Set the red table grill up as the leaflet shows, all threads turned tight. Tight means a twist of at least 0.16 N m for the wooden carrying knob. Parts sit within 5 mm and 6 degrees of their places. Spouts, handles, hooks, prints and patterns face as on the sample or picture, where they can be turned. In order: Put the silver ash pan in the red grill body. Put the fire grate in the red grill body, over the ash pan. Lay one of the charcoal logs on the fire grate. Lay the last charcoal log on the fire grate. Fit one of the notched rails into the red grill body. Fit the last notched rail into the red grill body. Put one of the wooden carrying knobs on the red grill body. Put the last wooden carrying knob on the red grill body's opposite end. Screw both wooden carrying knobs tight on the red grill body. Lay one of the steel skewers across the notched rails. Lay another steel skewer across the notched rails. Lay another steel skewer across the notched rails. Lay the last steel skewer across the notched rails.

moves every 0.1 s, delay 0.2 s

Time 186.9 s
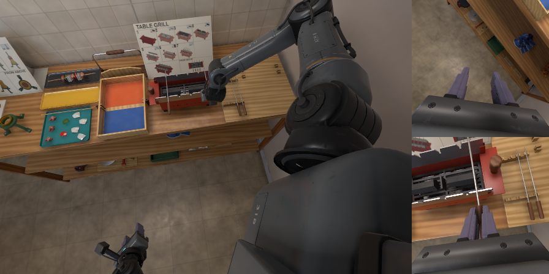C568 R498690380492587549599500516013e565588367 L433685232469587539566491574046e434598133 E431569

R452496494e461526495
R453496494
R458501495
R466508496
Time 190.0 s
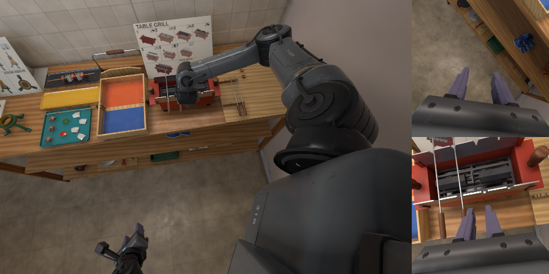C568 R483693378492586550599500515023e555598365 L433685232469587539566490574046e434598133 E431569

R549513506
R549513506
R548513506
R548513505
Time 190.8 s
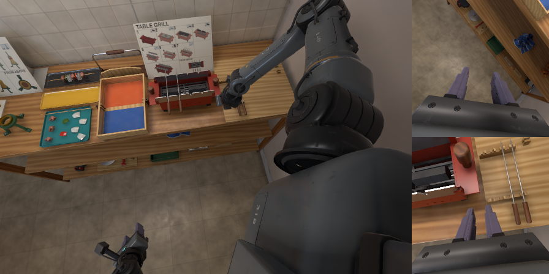C568 R526705384492587550599500516023e575579366 L433685232469587539566490574046e434598133 E431569

R536510505500499500500
R524506503
R512503502
R504501500
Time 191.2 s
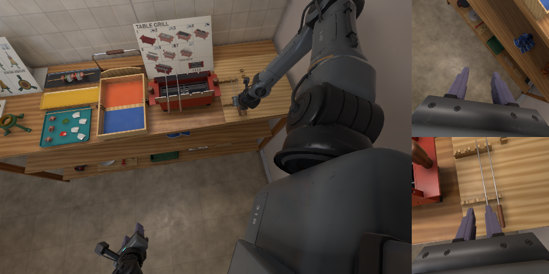C568 R544710386492587549599500517023e578577365 L433685232469587539566490574046e434598133 E431569

hold
hold
R499511500
R499522500
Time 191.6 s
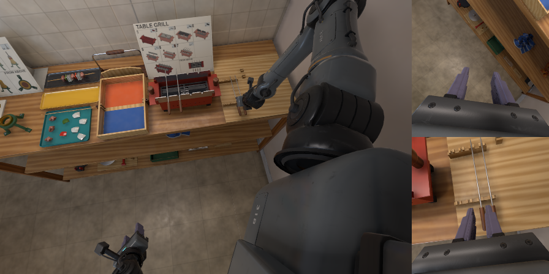C568 R546710386492587549599500517023e578577365 L433685232469587539566490574046e434598133 E431569

R500527499
R500525500
R500520500
R500515500
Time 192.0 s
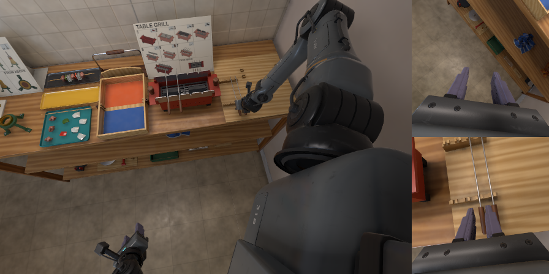C568 R546721386492587549599500517023e576587364 L433685232469587539566491574046e434598133 E431569

R500513500
R500511500500500500477
R501507500
R501503500
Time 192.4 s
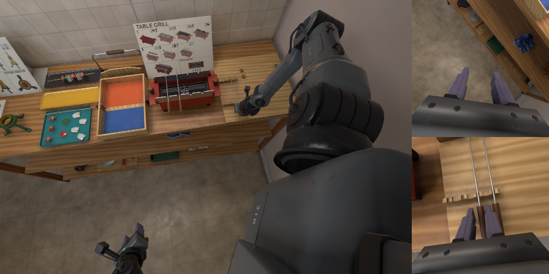C568 R546727386492587549599500516023e575593363 L433685232469587539566491574046e434598133 E431569

hold
hold
hold
hold
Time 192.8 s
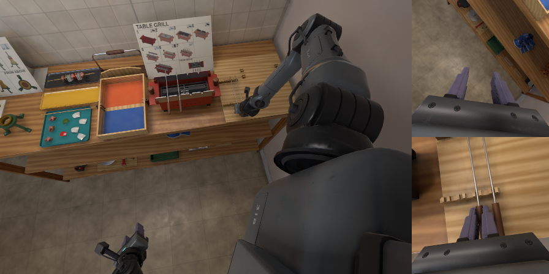C568 R546728386492587549599500516013e575593363 L433685232469587539566490574046e434598133 E431569

hold
R500488500
R500475500
R500463502
R499456500
R497452500
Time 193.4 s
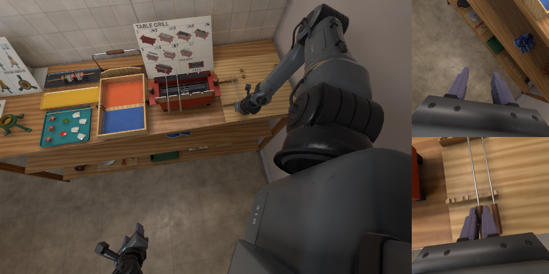C568 R546718386492587549599500516013e577584365 L433685232469587539566490574046e434598133 E431569

R492452499
R479458498500501500500
R466468497
R456481495
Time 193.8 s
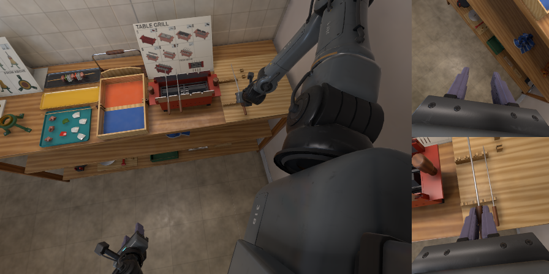C568 R541697386492587549599500516013e579566365 L433685232469587539566490574046e434598133 E431569

R451490494
R449494494
R449495495
R449495494
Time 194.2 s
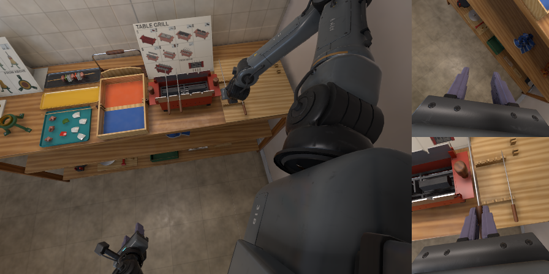C568 R520691383492587549599500516013e576572366 L433685232469587539566491574046e434598133 E431569

R449495494e475535502
R449495494e469533501
R450496495
R457501495
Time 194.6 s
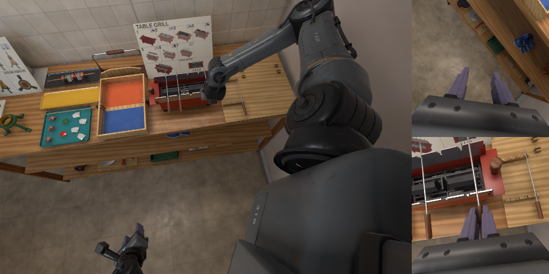C568 R497689381492587549599500516013e565588367 L433685232469587539566491574046e434598133 E431569

R465507495
R478514497
R490518499
R498512500
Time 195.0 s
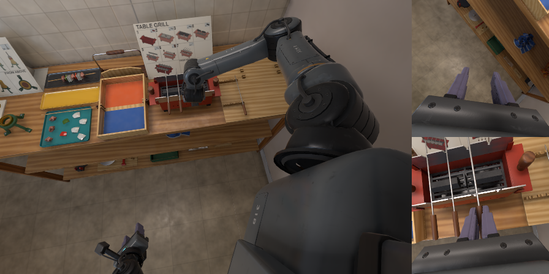C568 R482692379493587549599500515013e553599365 L433685232469587539566491574046e434598133 E431569

hold
hold
hold
hold
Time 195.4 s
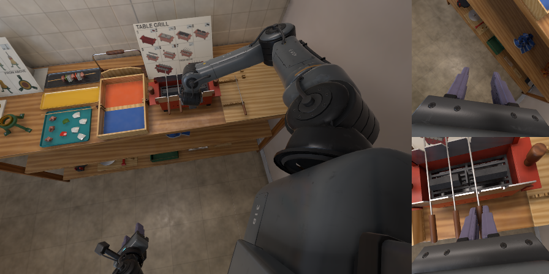C568 R481695379492587549599500516013e552600364 L433685232469587539566490574046e434598133 E431569

R500508500
R500515500
R500516499
R500512500500500501510
R500506500
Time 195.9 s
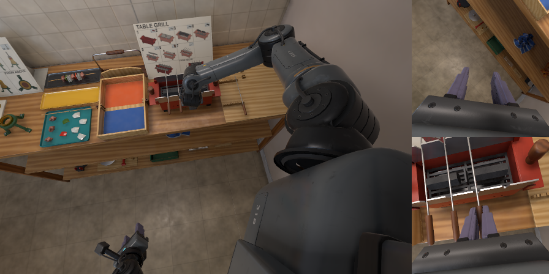C568 R481699379493587549599500516013e552603364 L433685232469587539566491574046e434598133 E431569

hold
hold
hold
hold
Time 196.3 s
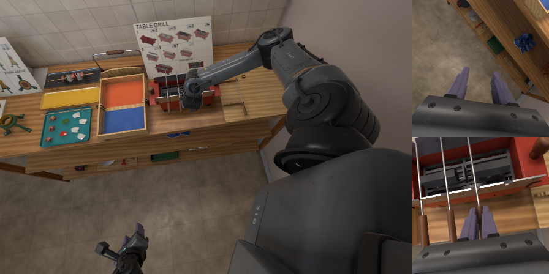C568 R481702379492587549599500516021e552603363 L433685232469587539566490574046e434598133 E431569

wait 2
R500486500
R501473500
R503472501
R510479501500500499500
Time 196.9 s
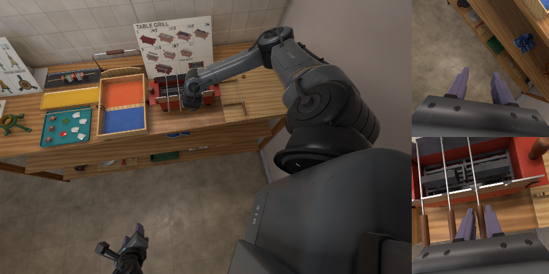C568 R481697379491587549599501516023e553600364 L433685232469587539566491574046e434598133 E431569

R523493503
R536507505
R546514505
R549515505
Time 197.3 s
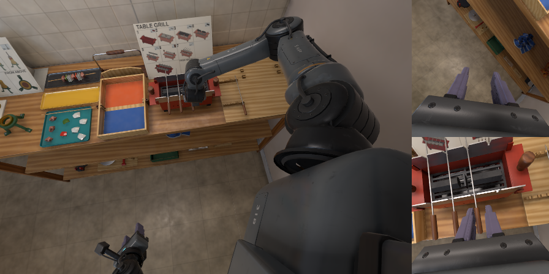C568 R488691380492587549599500516023e560594366 L433685232469587539566490574046e434598133 E431569

R550515506
R550515506
R550515506
R550515506
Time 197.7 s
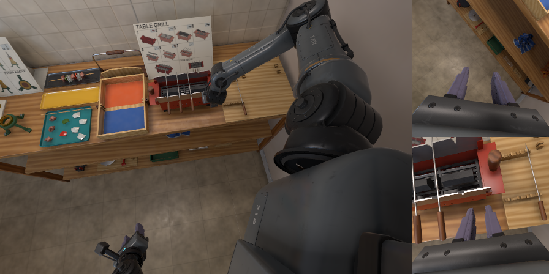C568 R510698382492587549599500515023e572583366 L433685232469587539566490574046e434598133 E431569

R550515507
R550515507
R550515506
R548514505
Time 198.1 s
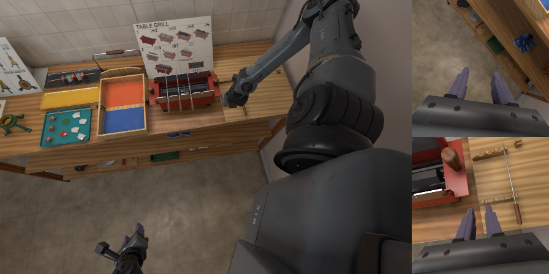C568 R533705385492587549599500516023e577576366 L433685232469587539566490574046e434598133 E431569

R538511504
R526507504
R513504502
hold
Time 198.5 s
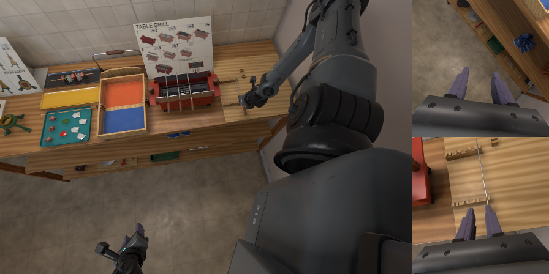C568 R552710387492587549599500516023e579575365 L433685232469587539566490574046e434598133 E431569

hold
hold
R499511500
R499522500500499500500
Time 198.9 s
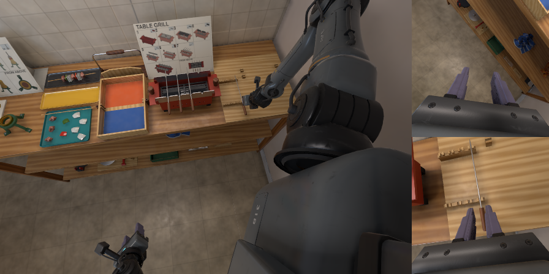C568 R554711388492587549599500516023e579575365 L433685232469587539566490574046e434598133 E431569

R499526498
R500525499
R500521500
R500515500
